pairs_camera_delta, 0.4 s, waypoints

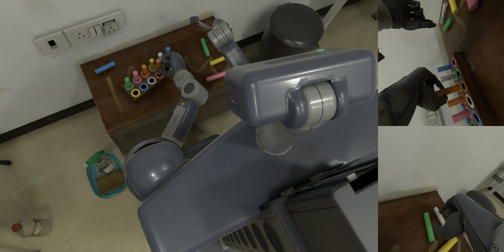R 87 -353 1190, -24 21 95, 41 -86 29, 17, tips 15 25 124, 15 69 125, 6 44 74, -10 40 66, -21 39 59. L -106 -223 1106, -82 -12 55, -34 89 -31, 5, tips 15 -33 124, 16 -61 125, 7 -45 64, -10 -42 57, -21 -41 52. Base. Camera 1479, 4 -32 -95

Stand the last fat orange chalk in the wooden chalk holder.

R: position x=+25 y=-6 z=+19 rotation rx=+6.5 ry=-0.1 rz=+29.6 grip=-1 thumb thumb_x=+0 thumb_y=+1 thumb_z=+0 index index_x=+0 index_y=+0 index_z=+0 middle middle_x=+0 middle_y=-1 middle_z=+0 ring ring_x=+0 ring_y=+0 ring_z=-1 little little_x=+0 little_y=+0 little_z=+0 | L: position x=-1 y=+1 z=+5 rotation rx=+0.2 ry=-0.5 rz=+0.0 grip=-5 thumb thumb_x=+1 thumb_y=-7 thumb_z=-2 index index_x=+1 index_y=+6 index_z=-2 middle middle_x=+0 middle_y=+0 middle_z=+0 ring ring_x=+0 ring_y=+0 ring_z=+0 little little_x=+0 little_y=+0 little_z=+0 | base forward=+0 left=+0 turn_left=+0.0
